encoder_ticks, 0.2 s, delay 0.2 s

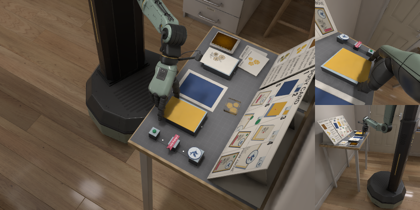R joints 14 -2 106 -26 -73 58, 546 -181 855, 20 5 -98, 39 -92 3, 63, tips 20 3 149, 19 118 150, 8 52 89, -14 48 78. Torso joints 718. Base. Camera 1171 -683 2079, -44 32 -84, 58 82 1
2203,2029,3252,1758,1222,2709,63,20,3,149,19,118,150,8,52,89,-14,48,78,718,0,0,2048

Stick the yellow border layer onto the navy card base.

2203,2029,3255,1758,1219,2708,45,20,17,149,19,108,152,8,52,83,-14,49,74,718,0,0,2048
